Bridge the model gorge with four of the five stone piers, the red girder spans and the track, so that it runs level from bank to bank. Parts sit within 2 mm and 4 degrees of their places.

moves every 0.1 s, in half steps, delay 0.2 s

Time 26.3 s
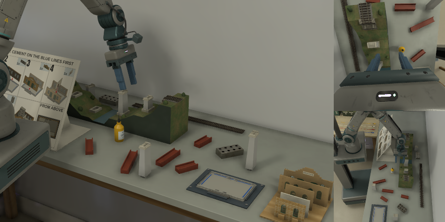C524 R474653650523596487452500412053e411539616

R529504379508500514500
R529502381507500515500
R529502379507500515500
R529504379507500515500
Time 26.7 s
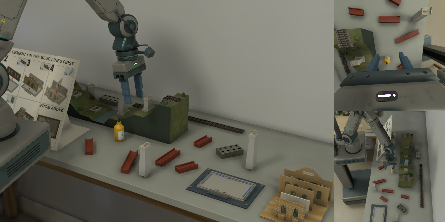C524 R481654623513599493452500412056e417535600

R529504379506500513500
R528508384505500511500
R526516394504500509500
R519528421502500505500e540516462
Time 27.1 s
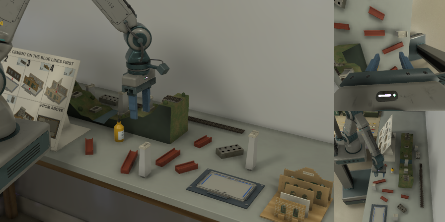C524 R488655597503600498452500412056e424534588

R510542460
R503538488
R501524497
R499510498
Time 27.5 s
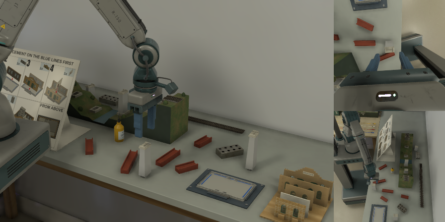C524 R491662583499600500452500412056e433538580

hold
hold
hold
R503518501500502500500
R503538501
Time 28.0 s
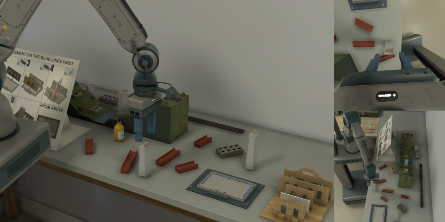C524 R491664582499600500452500412056e435539580

R503546501500502500500
R500542500
R500526500
R500510500
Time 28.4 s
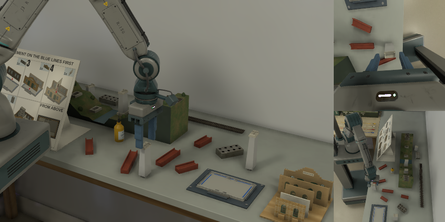C524 R492671583499600500451500413056e439542581

hold
R498500501500500500473
hold
R500500500
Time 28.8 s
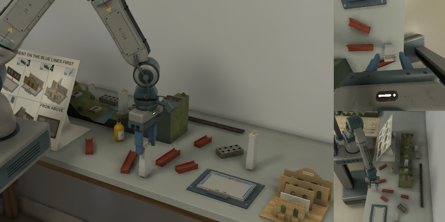C524 R492674583500600500451500413056e442544581

hold
hold
R500500500500500500494
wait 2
R500482500
R499458503
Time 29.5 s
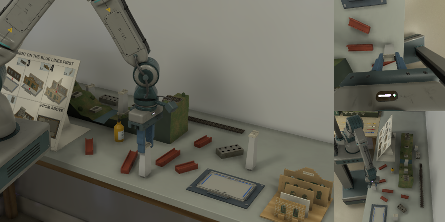C524 R492674583500600500451500413033e442544581

R494424511
R489402525
R477400550
R466414575
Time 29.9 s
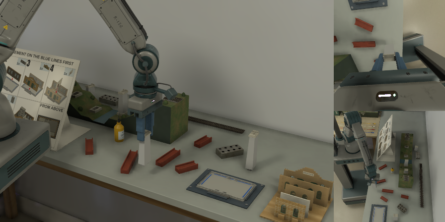C524 R491662584500600500451500413033e435539581

R456442597
R449466609
R447482614
R447490616
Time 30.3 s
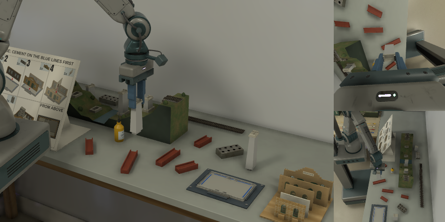C524 R483646602500600500451500413033e419531585

R447494614
R446494617e487502525
R446494617
R447494614
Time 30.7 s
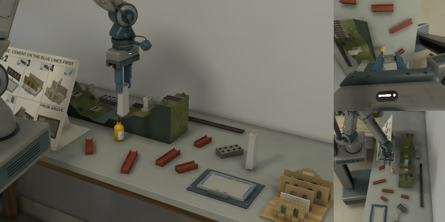C524 R470644627499600500451499413033e413530591

R447494616
R446496617
R446496617
R445498615
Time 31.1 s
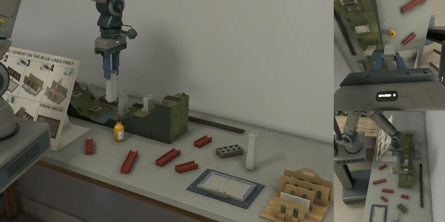C524 R458643652499600499451499413033e411532599

R447506614
R449522611503500501500
R457550594
R467572572
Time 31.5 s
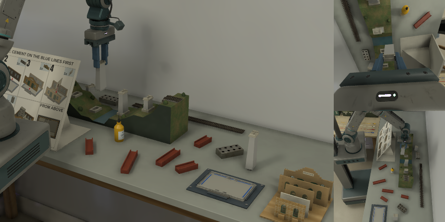C524 R445643677499600500451499413033e410536611

R481574541
R493562514
R498538501
R502518499
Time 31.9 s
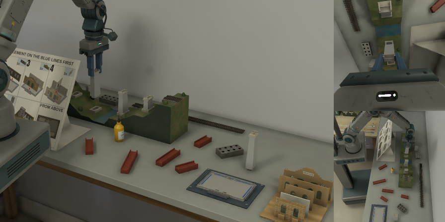C524 R439658691498600500451499413033e412545626

hold
R501502497
hold
hold
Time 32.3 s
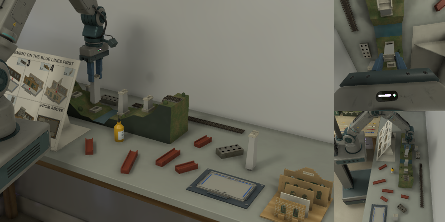C524 R439662691498600501451500413033e413548628

hold
R498510501501500497500e505502502
R496520500
R496524500
R498524501
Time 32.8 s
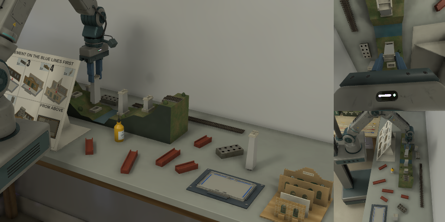C524 R439663691499600501451500413033e414548628

R500520500
R500514500
R500510500
R499510498
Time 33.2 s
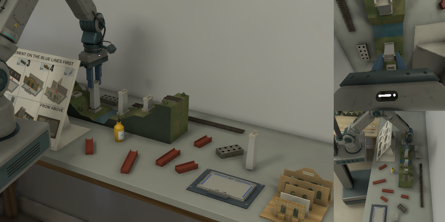C524 R438668691500600501451501413033e414550630

hold
R500502500
R500502500
hold
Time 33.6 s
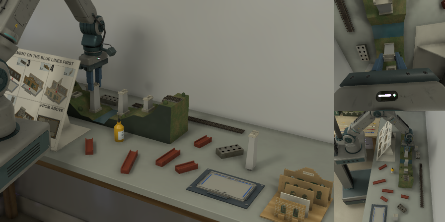C524 R438670691500600501451501413033e415550631

hold
R500502500500500500517
hold
hold
hold
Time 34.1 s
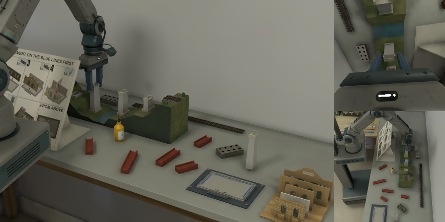C524 R438670691500600501451501413050e415551631

R500490500
R500474500
R498456505
R496438520500504500500
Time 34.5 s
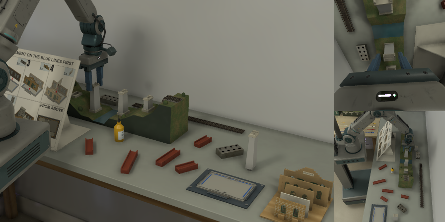C524 R438669691500600501451501413050e415550631

R488442545500508500497
R479464580499512498500
R474494602497516499500
R472516612498520501500
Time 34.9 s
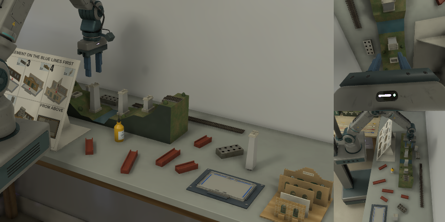C524 R436657698500600501447501415047e411547629

R475538604500520500497
R476560588500516500500
R482568563502512499500e502574552
R492562530
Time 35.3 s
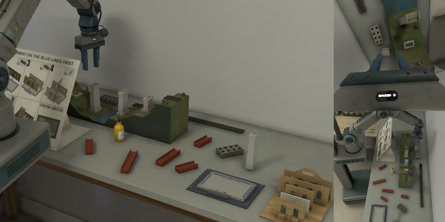C524 R430662720500600499436499423044e408561644

R501544506
R500524500
R500512500500500500500
hold
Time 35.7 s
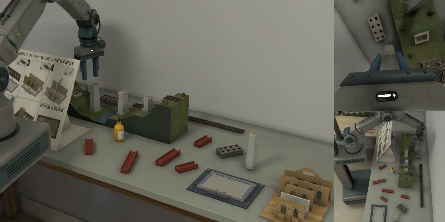C524 R428673726500600500433500426044e408573652

R502502499
hold
hold
hold
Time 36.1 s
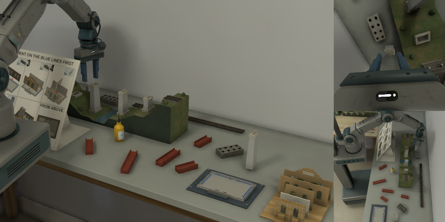C524 R428675727500600500433500426044e408573652

R498516501
R497534499
R497544499500502500500
R499540498
R500524500
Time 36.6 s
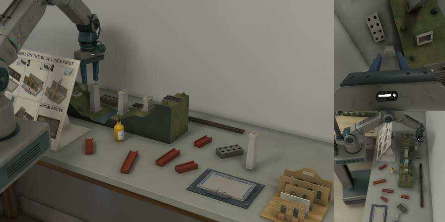C524 R428678727500600500433500426044e408575653

R500510500
hold
hold
R500498500500500500485
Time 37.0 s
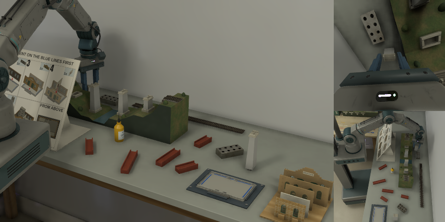C524 R428684727500600500432500426044e409578655

R500500500
hold
hold
hold
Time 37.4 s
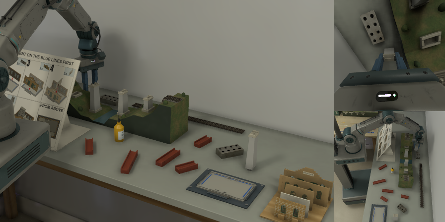C524 R428684727500600500432500426033e409578655

R500500500500500500494
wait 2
R500482500
R500460500
R499426498500494500500
R498398496500488500500
R495382485500484500500
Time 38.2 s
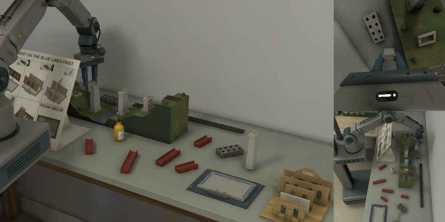C524 R428678726500600500433500426033e408576654

R489386470498482501500
R480416447498482501500
R473454427498484501500e492428438
R467496412498486501500e492436440
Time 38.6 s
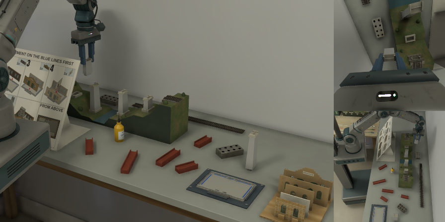C524 R426654722500600500443500418033e406562645

R468528409500486500500
R476546436
R489548470
R499534492498500501500
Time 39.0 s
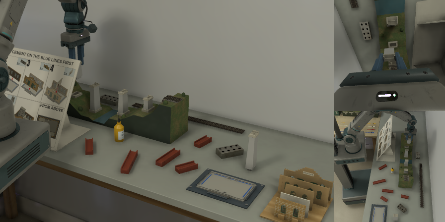C524 R420655703500600500452500412033e404548633

R499518498
hold
R500502500
hold
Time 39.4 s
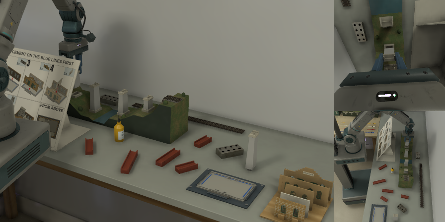C524 R419661701500600500452500412033e404549634

hold
R500500500
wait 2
R498510501
R498520501
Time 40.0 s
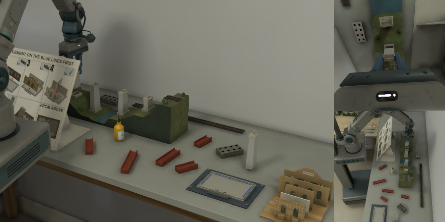C524 R419662701500600500452500412033e404549634

R498526501
R500526500
R500520500
R500514500
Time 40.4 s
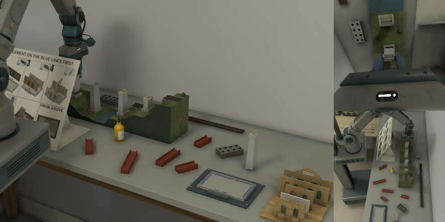C524 R419666702500600500452500412033e404551636

R500510500
R500508500
R500506500
R500504500
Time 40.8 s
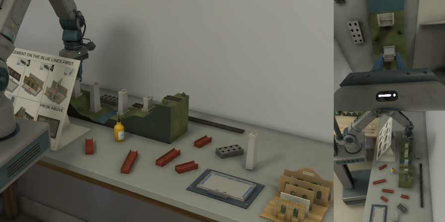C524 R419669702500600500452500412033e405552637

hold
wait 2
R500502500500500500517
hold
hold
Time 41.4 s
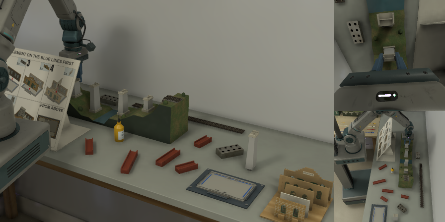C524 R419670702500600500452500412033e405553638

hold
R500490500
R500474500
R500446500500502500500
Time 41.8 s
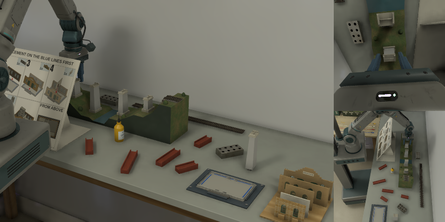C524 R419670702500600500452500412050e404553638

R500416500500506500500
R506396493500510500500
R514386483501514502500
R529392467502518504500e501454434
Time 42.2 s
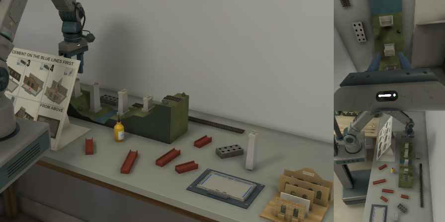C524 R419659702500600500450500413050e403548633

R547408448502522504500
R563436430502522504500
R572464417502524504500
R575486409501526502500
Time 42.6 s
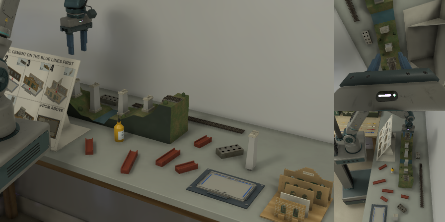C524 R425636695498600501439500421050e402538619

R575498404503526501500
R569508401503526503500
R563514397503526503500
R551522395503528503500
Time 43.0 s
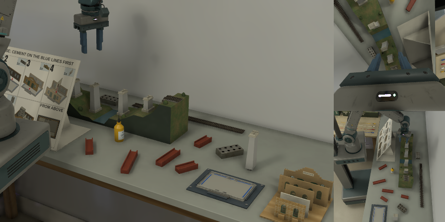C524 R441631676497600504425500433050e403532606

R537532393503528503500
R519544392503526501497
R499554395503526501497
R477566405503524501500
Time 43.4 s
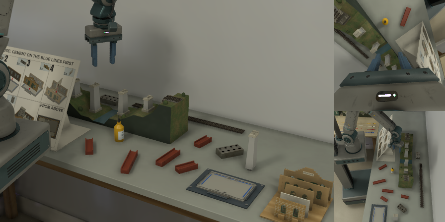C524 R453636653496600508413500450050e404529596

R460576417503524501500
R457588434503522501500
R465600452503520501500
R476610467501518502500
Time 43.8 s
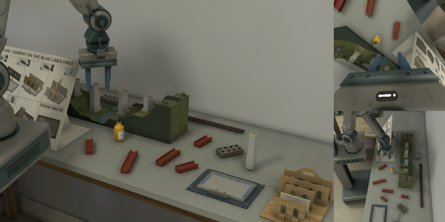C524 R449650632497599511405500468047e403528591

R485612481501514502500
R491598489503510501500
R496574495
R499546498
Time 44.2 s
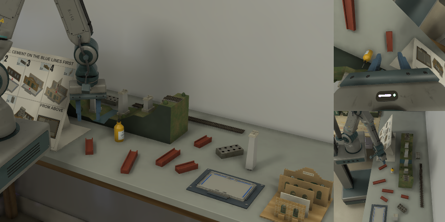C524 R444674624497599513402500481047e419534598

R499522503
R501508502
R500502500
hold
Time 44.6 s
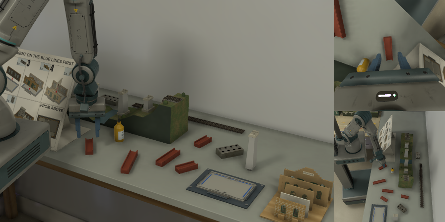C524 R443686623497599514401500483047e434542598

R500500500
hold
hold
R501518502498502501500
R501536502
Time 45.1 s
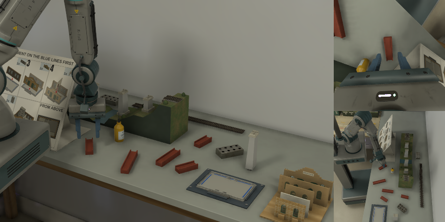C524 R444686623497599514401500483047e434543598

R503542503
R503538501
R500522500
R500508500
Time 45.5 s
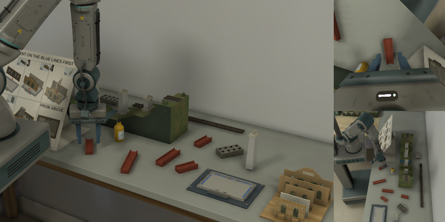C524 R444692624497599513401499484047e441548599

hold
hold
R500500500500502500472
hold
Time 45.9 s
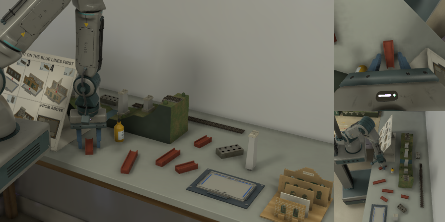C524 R444695624497599513401499484047e445551598

hold
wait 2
R498500501500500500494
hold
R500500500
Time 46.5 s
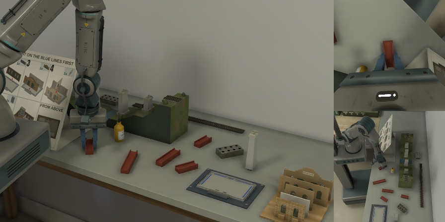C524 R444695624497599513401499485023e445551598

hold
R500496500
R500482500
R500460500499498498500
R500426500499492498500
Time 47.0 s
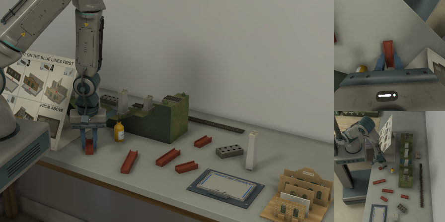C524 R444695624497599514401499485023e445551598

R503396501500488500500e373420501
R509380509500482500500e365424484
R516378517500478500500e380442469
R532386532498474501500
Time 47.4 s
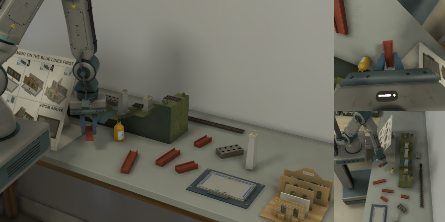C524 R444680624497599514402500480023e426538599

R547396547498472501500
R556416569498470501500
R554434590500468500500
R530450609500466500500
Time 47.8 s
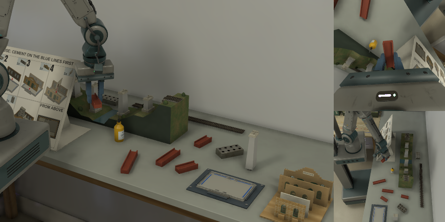C524 R450654630495599513408500461023e407529593

R501460618500466500500
R473472620500468500500
R454482617502468499500
R441490612503468501500
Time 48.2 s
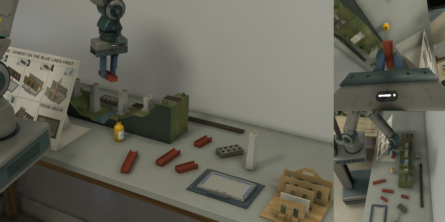C524 R456642653492599510420499440023e409531600

R431496608501470502500
R427510606500474500500
R428526598502476499500e501530556
R440554580502478499500e509536559
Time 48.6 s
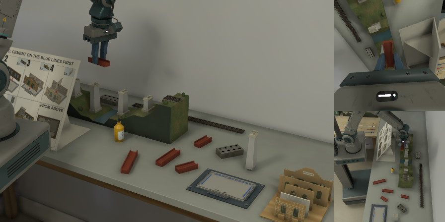C524 R443639677489599508437499423023e408535611

R454578558500482500500
R475580533501490502500
R490564511503496501500
R499536498
